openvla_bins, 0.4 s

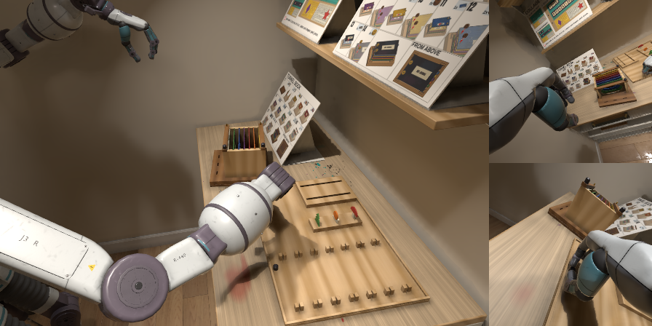R 53 164 1091, 3 81 59, -15 -58 80, 1, tips 24 42 132, 27 71 135, 9 54 87. L -371 -397 1173, 15 81 57, -93 31 -19, 30, tips 21 -33 153, 30 -83 155, 6 -83 155. Base. Camera 746, -5 -84 -54

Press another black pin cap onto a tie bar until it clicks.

119 75 120 128 134 132 1 128 126 128 127 129 128 128 128 124 128 128 128 128 128 128 64 128 128 128 128 128 128 128 128 128 128 128 128
